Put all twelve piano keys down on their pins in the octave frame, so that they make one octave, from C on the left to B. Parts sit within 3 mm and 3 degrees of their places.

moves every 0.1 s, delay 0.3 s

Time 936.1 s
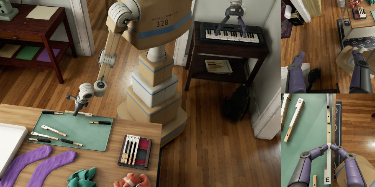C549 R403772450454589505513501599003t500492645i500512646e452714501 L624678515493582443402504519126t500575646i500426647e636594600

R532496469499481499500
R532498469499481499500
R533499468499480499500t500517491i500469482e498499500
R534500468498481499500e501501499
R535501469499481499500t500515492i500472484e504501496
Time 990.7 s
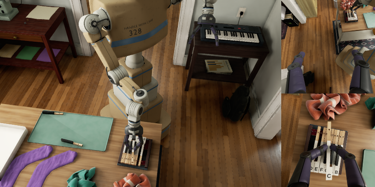C549 R493767388496592461400498506003t500491645i500511646e471710463 L587686507493582443402504518126t500575646i500426647e601604593

R516507497500504500500
R511508498500502500500
R505507499
R502505499
hold
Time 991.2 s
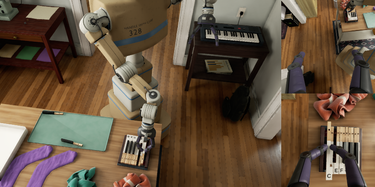C549 R507769387491592462402498519003t500491645i500511646e481699458 L587686507493582443402504518126t500575646i500426647e601604593

hold
hold
R501503498502501500500
R501504498503501499500
R501505499
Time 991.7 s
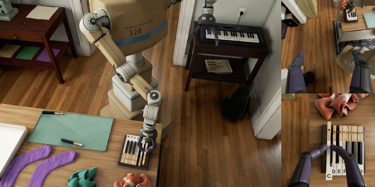C549 R508770387491592462402498519003t500491645i500511646e482699458 L587686507493582443402504518126t500575646i500426647e601604593

R500506499
R500506499
R499506498
R500505498500499501500
R500505498499499501500
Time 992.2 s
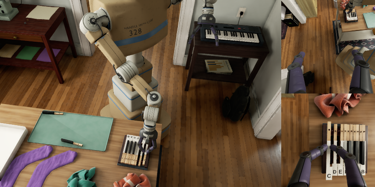C549 R508772387491593464402498520003t500491645i500511646e482697456 L587686507493582443402504518126t500575646i500426647e601604593

hold
hold
R500501499
hold
Rt500518491i500471484
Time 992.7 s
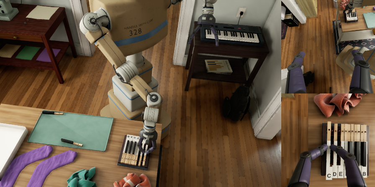C549 R508774387491593463402498519003t500491645i500511646e482697456 L587686507493582443402504518126t500575646i500426647e601604593

R500502499t500506498i500489496
R500503499t500499500i500501500
Rt500497500i500503500
Rt500496499i500505499
R500500498t500493500i500506500
R500499498
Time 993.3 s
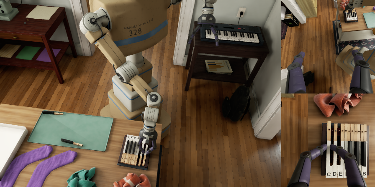C549 R508774387491593463402498519006t500490646i500512647e482697456 L587686507493582443402504518126t500575646i500426647e601604593

R500497498i500502500
R499493499
R494485499500497499500
R488480499499494498500
R476482499499490497500
